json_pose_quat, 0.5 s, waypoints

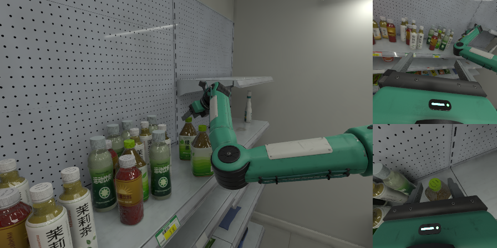R 436 -869 215, 42 -69 -59, -86 -52 0, 66. L 503 36 269, 39 -91 -14, -91 -40 11, 110. Camera 667 63 415, -22 -95 -24, -97 23 -1
{"right": {"position": [0.436, -0.869, 0.215], "rotation": [0.223, 0.775, -0.439, 0.397], "gripper": 0.066}, "left": {"position": [0.503, 0.036, 0.269], "rotation": [0.392, 0.653, -0.380, 0.526], "gripper": 0.110}}

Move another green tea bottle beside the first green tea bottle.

{"right": {"position": [0.423, -0.848, 0.252]}, "left": {"position": [0.502, 0.037, 0.269], "rotation": [0.392, 0.652, -0.380, 0.526]}}
